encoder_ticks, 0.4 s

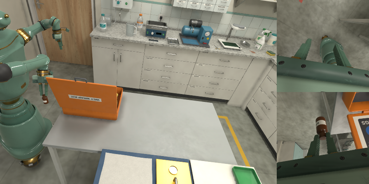R joints 119 27 -110 118 -132 127 -58, 427 -186 172, 9 -49 -87, 99 17 1, 19. L joints 141 95 -106 137 154 -137 -64, 316 389 241, 8 3 -100, 34 -94 0, 61. Torso joints 272. Base. Camera 1014 -1031 941, 2 79 -62, 99 6 11
3399,2355,800,3390,541,3496,1393,19,3657,3125,842,3607,3797,492,1317,61,272,0,0,2048

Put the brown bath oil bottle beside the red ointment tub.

3368,2247,836,3299,545,3521,1398,10,3656,3126,840,3607,3792,496,1313,61,273,0,0,2048
